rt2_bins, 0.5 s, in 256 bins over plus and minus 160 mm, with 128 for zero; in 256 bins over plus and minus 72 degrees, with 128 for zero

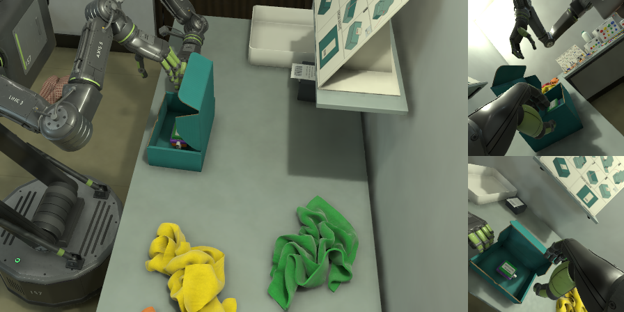R 461 -52 1093, 7 -1 -100, 98 16 7, 57, tips 15 11 124, 21 82 125, 4 83 125, -12 83 122, -28 85 110. L 474 141 888, 0 -65 -76, -1 76 -65, 29, tips 15 -25 125, 21 -69 126, 4 -69 125, -12 -70 121, -27 -72 109. Base. Camera 774 -1163 2028, -6 67 -74, 99 14 4

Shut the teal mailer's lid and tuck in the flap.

0 128 129 129 128 128 128 103 128 128 128 128 128 128 128 128 128 128 128 128 128 128 128 128 127 128 128 128 128 178 128 128 128 128 128 128 128 128 128 128 128 128 128 128 128 128 128 128
